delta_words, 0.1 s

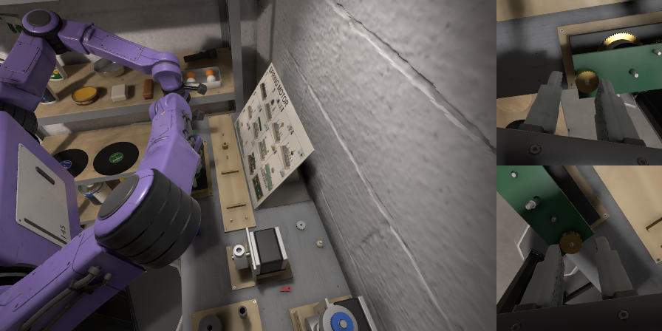R -182 573 442, 1 100 4, 96 0 -28, 35. L -229 585 642, 6 100 -1, -13 0 -99, 36. Base. Camera 721, -1 79 61, 100 2 0

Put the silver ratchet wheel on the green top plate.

R right 46 up 33 near 18 tipaway 4 ccw 1 tipright 1 L left 3 up 25 away 30 tipnear 1 ccw 4 tipright 9 open 2 B500500500
